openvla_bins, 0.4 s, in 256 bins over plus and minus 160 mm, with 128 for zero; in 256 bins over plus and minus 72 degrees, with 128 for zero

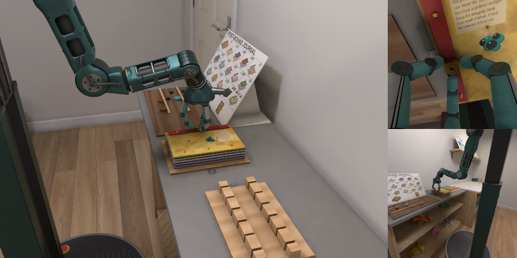R 16 -11 1149, 0 88 48, -51 41 -75, 29, tips 0 -24 152, 19 11 152, -20 11 152. Base. Camera 630, 0 -87 -49

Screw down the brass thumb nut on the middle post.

127 128 128 128 49 84 37 128 133 128 125 126 128 131 126 129 128 128 128
